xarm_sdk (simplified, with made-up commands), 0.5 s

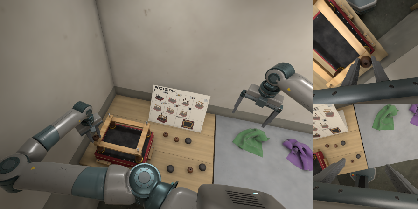R 602 31 516, 0 0 -100, 0 -100 0, 128. L 175 689 254, 0 0 -100, -98 18 0, 36. Base. Camera -55 121 1176, 54 35 -76, 57 -82 3
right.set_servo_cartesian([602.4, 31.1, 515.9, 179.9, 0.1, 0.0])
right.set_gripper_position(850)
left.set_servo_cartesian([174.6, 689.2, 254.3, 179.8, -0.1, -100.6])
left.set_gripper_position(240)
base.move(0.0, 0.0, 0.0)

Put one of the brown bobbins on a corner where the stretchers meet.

right.set_servo_cartesian([602.5, 31.3, 516.0, 179.9, 0.2, 0.0])
left.set_servo_cartesian([174.5, 689.6, 224.6, 180.1, -0.1, -100.6])
left.set_gripper_position(332)
base.move(0.1, -0.1, 0.0)
